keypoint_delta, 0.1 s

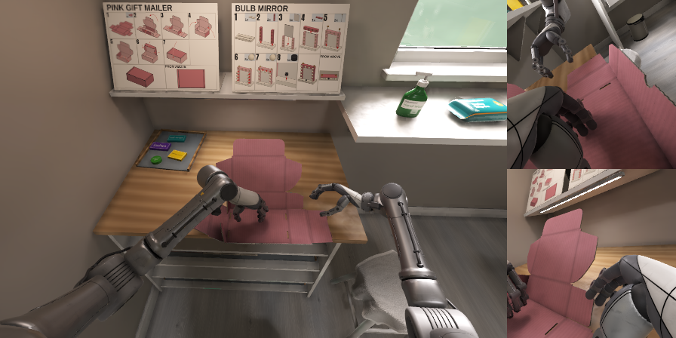R 238 663 482, -78 61 -12, -30 -19 94, 55, tips 13 15 134, 25 87 135, 6 87 135, -11 87 131. L -15 693 441, -1 100 0, -99 -1 -12, 60, tips 12 -13 134, 25 -89 135, 7 -89 135, -11 -89 132. Base. Head 2 45. Camera 1492, 0 71 71, 100 0 0

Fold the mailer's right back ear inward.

R494525533468477522497481538t500501500i500500500m500500500r500500500 L498528499501500502501499502t500500500i500499500m500500500r500500500 B500500500
